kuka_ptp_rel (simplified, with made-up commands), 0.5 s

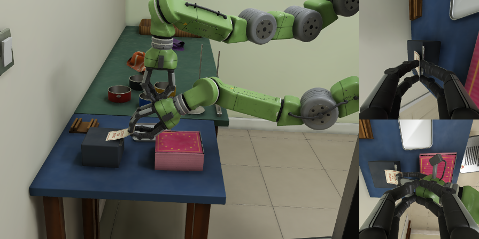R joints -16 61 17 30 48 -132 -109, 693 -22 207, 5 1 -100, -99 12 -4, 0, tips 19 -5 146, 18 8 146, -18 0 139, -18 -11 147. L joints -21 18 26 55 -2 -49 30, 762 -20 106, 84 -14 -52, -52 10 -85, 0, tips 19 7 146, 18 -6 147, -18 -6 147, -18 7 146. Torso joints 699. Base. Camera 821 1095 652, -16 -90 -42, -99 15 5

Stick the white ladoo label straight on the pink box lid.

R: PTP_REL {A1 -0.02, A2 -0.10, A3 0.03, A4 0.09, A5 -0.19, A6 0.02, A7 -0.24}
R: SET_thumb({thumb_x 0.0, thumb_y -4.3, thumb_z 2.1})
R: SET_index({index_x 0.0, index_y 4.0, index_z 2.3})
R: SET_middle({middle_x 0.0, middle_y 8.8, middle_z 2.3})
R: SET_ring({ring_x 0.0, ring_y -5.6, ring_z 1.9})
L: PTP_REL {A1 -4.79, A2 -19.76, A3 10.68, A4 17.93, A5 -0.57, A6 -12.49, A7 8.43}
L: GRIP(0.3)
